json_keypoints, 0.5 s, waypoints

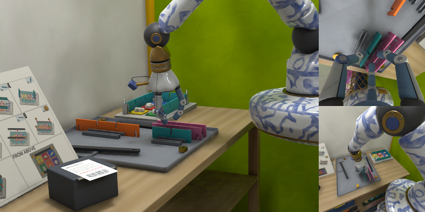R 425 226 881, -2 -17 -98, 0 -98 17, 28, tips 0 -22 147, 19 11 146, -19 11 147. Base. Camera -255 1605 1286, 44 -87 -24, -89 -45 -4
{"arm": {"points": [426.7, 247.3, 999.1, 424.7, 250.2, 876.8, 424.7, 202.8, 885.1], "thumb": [0.0, -22.0, 146.9], "index": [19.3, 11.2, 146.4], "middle": [-19.0, 10.9, 146.9]}, "base": [0.0, 0.0, 0.000]}

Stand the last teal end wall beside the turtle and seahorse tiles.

{"arm": {"points": [426.7, 245.3, 970.1, 424.7, 251.8, 847.2, 424.7, 197.1, 856.8], "thumb": [0.0, -26.0, 146.9], "index": [22.3, 13.2, 146.4], "middle": [-22.0, 12.9, 146.9]}, "base": [0.1, 0.2, 0.000]}
